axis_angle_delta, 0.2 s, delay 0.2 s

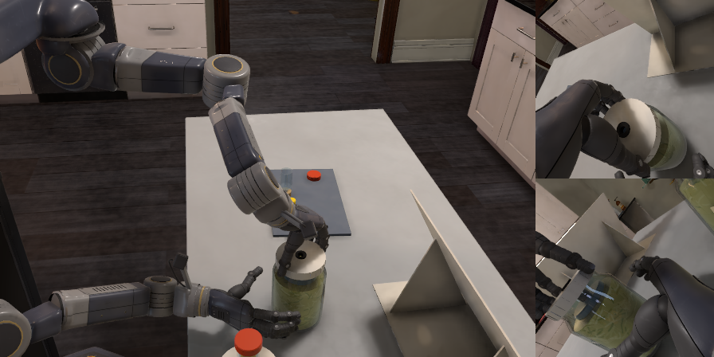R 558 102 91, 64 77 -3, 77 -64 0, 96, tips 15 -24 116, 21 118 117, 4 118 118, -13 119 114, -28 115 94. L 594 138 166, 0 0 -100, -49 -87 0, 90, tips 16 10 124, 21 -95 126, 3 -96 125, -13 -92 121, -27 -93 108. Base. Camera 766 -584 856, -27 78 -57, 94 34 2

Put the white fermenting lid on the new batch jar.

right position: 0.1 0.0 0.0; rotation: -0.40 0.84 -0.36 0.1; thumb: 0.0 0.0 0.0; index: 0.0 0.0 0.0; middle: 0.0 0.0 0.0; ring: 0.0 0.0 0.0; little: 0.0 0.0 0.0
left position: -0.1 -0.3 -0.5; rotation: 0.00 0.00 -1.00 39.7; gripper: 7.5; thumb: -0.1 -4.5 0.1; index: -0.1 2.6 0.0; middle: 0.1 1.6 -0.1; ring: 0.1 0.7 0.0; little: 0.0 0.0 0.1
base: 0.0 0.0 0.0
